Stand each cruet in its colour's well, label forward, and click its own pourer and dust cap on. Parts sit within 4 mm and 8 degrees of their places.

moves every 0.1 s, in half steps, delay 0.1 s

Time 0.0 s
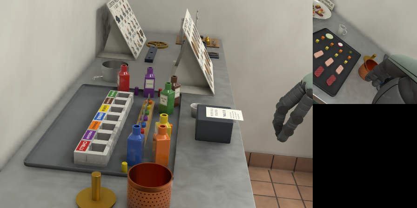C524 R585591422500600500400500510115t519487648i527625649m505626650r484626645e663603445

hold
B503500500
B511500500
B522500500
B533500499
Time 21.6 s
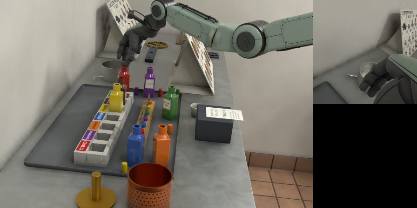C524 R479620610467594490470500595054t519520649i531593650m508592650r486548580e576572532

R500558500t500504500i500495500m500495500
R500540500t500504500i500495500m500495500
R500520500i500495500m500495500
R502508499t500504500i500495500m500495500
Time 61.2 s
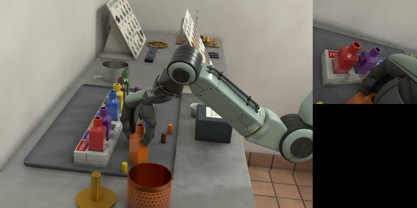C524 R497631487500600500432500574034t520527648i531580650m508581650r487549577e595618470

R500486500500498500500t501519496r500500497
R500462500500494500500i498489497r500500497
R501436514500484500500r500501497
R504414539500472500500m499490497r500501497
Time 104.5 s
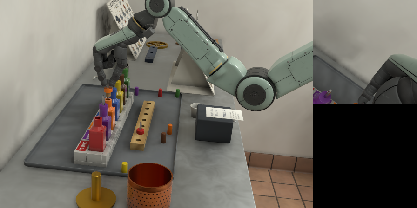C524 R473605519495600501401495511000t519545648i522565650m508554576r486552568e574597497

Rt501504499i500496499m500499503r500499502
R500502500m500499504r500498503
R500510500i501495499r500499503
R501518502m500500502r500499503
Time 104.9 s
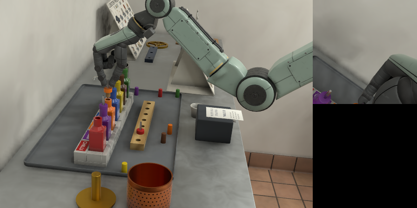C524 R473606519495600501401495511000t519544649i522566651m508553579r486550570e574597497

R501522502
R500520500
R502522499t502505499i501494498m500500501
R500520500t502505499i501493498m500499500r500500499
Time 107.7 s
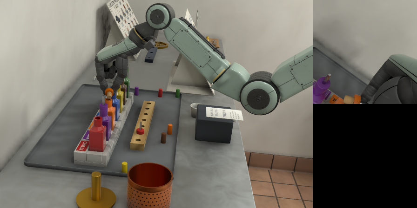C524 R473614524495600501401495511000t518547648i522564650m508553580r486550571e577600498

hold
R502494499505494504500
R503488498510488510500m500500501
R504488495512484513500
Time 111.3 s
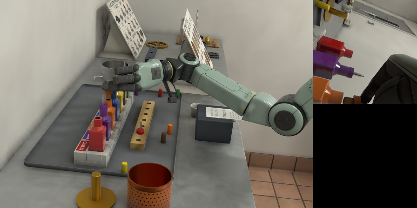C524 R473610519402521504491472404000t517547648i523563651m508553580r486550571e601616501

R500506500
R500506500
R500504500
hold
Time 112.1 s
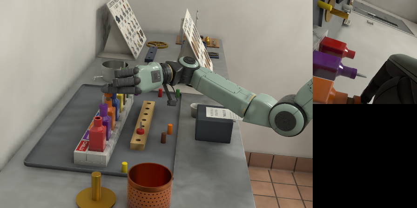C524 R473612519402521503491472404000t517547648i523563651m508553581r486550572e602616501

R502512499
R500510500
R500506500
R500502500
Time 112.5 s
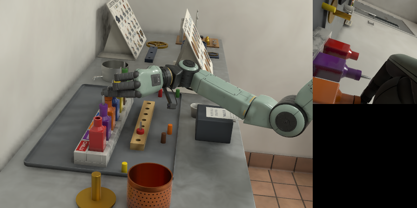C524 R473614519402521503491472404000t517547648i523563651m508553581r486550572e602617501

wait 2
R500498500t501502499i500498499
Rt500501500i500501500
R500498500t500499500
R500494500
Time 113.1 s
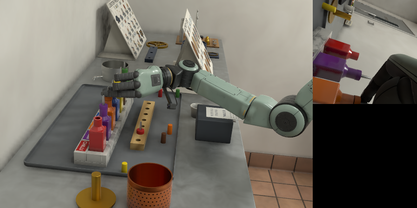C524 R473614519402521503491472404000t517546648i522564651m508553581r486550572e602617501

R500478500t500498500i500501500
R502462499500502497500t500498500i500502500
R499466496501514484500t501495500i499506500m500500502r500500502
R498478494500526473500t502492500i499509500m500500505r500499504
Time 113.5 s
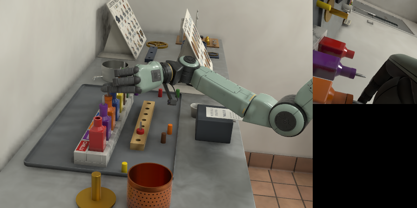C524 R473609519403523506488472405000t517544648i523565651m508553581r486550572e602617500

R497484492496532468500t502489500i498511499m500500506r500499505
R498488494493534468500t502493500m500500503r500499505
R498488497492534469500i499505500m500500503
R498488497490534467500t501500500
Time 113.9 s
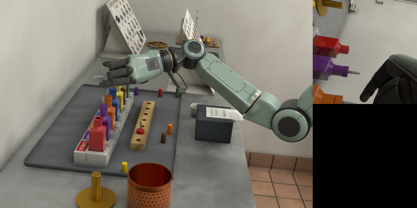C524 R473607518413543524463475410010t519535648i521576650m508552587r486549577e602618496

R495486496488536467500m500500502r500500501
R493488498483538468500
R494486499478542467500
R494486499474544465500
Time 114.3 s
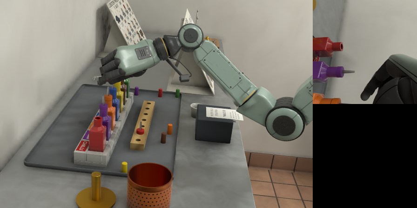C524 R473605519440569541431481430012t520534648i521578650m508552589r486548579e592613493

R494488502470546467500
R494490505464548469500
R494494505460548473500
R495500506456548478500
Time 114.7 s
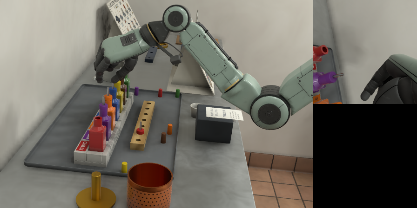C524 R473603519473590536408487463012t520535648i521578650m508552589r486548580e579603493

R498504507455548483500
R498506507456544488500
R498508507464536492500
R498510504475526496500
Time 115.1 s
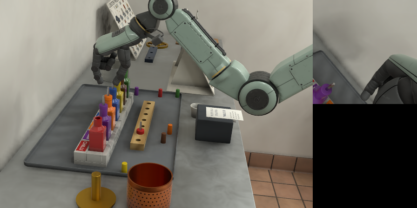C524 R473605519494599509400493501012t520535648i521578650m508552589r486548580e574598496

R500508500487514500500
R502504499496506501500
R500500500
hold
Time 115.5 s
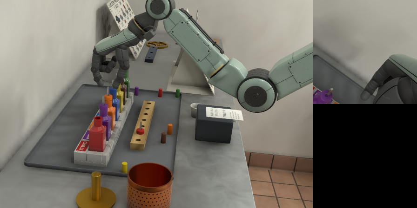C524 R473606519495600501401495511012t520535648i521578650m508552589r486548580e574598497

hold
R500506500t500502500i500496500
R498510501t500504500i501494500
R498512501i501494500
R500512500t500503500i501494500
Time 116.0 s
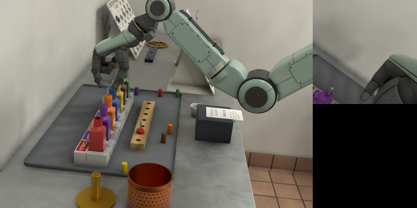C524 R473608519495600501401495511007t520537648i521574650m508552589r486548580e575598497

R502516499t500503500i501494500
R502518499t500503500i501494500
R500514500t500503500i501494500
R500510500t499504501i500494500
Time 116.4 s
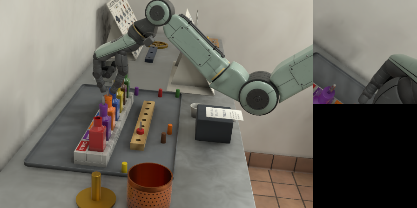C524 R473611519495600501401495511000t520541648i522567651m508552589r486548580e576600496

R500506500t500504500
R500504500t500501500
R500504500t501505498i501494498m500500498r500500498
R501508502t501509497i501491497m500500496r500500496
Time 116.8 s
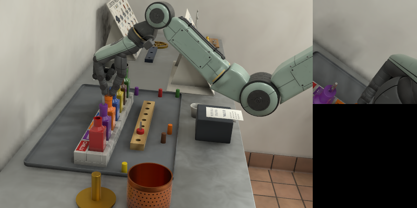C524 R473612519494600501401494511000t519541649i522563651m508552589r486548580e577600496

R501514502i501493497
R500522500t501509497i501495498m500500496r500500496
R500530500m500500496r500500497
R503534500m500500496r500500497
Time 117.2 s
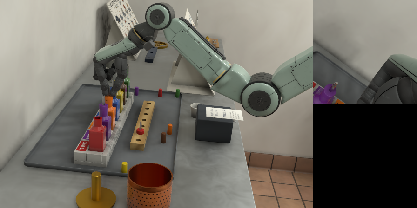C524 R473613519494600501401494511000t519541649i523561650m508553584r486549575e577601496

R503534500i501493497m500500496r500501497
R501534502
Rm500500496r500501497
hold
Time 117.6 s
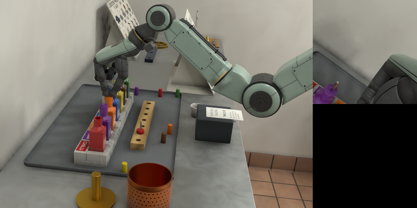C524 R473613519493600501401493511000t518541648i523561650m508553580r486550571e577601496

R501530502t501506499i501495498
R501516502t500502500i500498500m500500501r500500501
R501502502t500499500i500501500m500500502
R501500502
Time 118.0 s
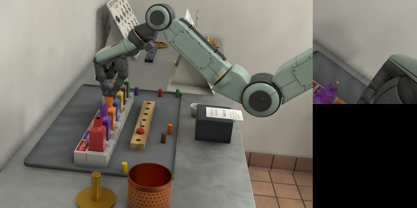C524 R473613519494600501401494511000t518540648i523561650m508553578r486550570e577600496

R501498502i500502501
R502482499t500500499
R504464499t500499499i499506501
R520444500t501494500i498510501m500500503r500499503
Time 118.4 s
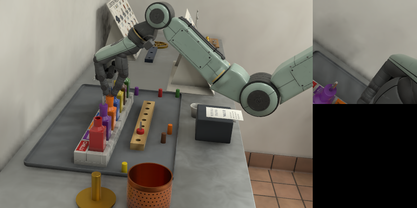C524 R473610519495600501401495511000t518538648i523562650m508553579r486550571e576599496

R544442502t501490500i498516500m500500507r500499506
R571482502t501492501i498517500m500500507r500499506
R588532501i499510499m500500506r500500505
R583570501t500500501r500500503
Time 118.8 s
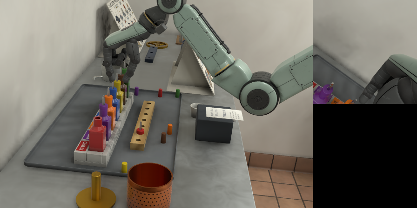C524 R485604520494600501401494511015t519530648i521576651m508552586r486549577e583605497

R567590503t500502500m499500502r500500502
R543596501t500503500m499500502
R522588499t500503500r500500501
R508566501t500503500i500499499m500500501
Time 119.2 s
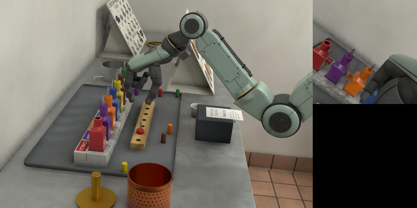C524 R497623520494600501401494511015t519531649i521578651m508552589r486549579e597617493

R503544500t500503500
R500522500
hold
Rt500501500
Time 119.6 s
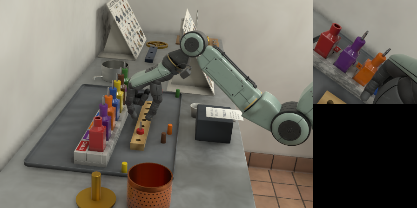C524 R498631520495600501401495511011t519535649i521577650m508552589r486549580e600618492

hold
R500502500t500501500
R500512500t500505500i500497500
R500526500
R500530500t500505500i500496500
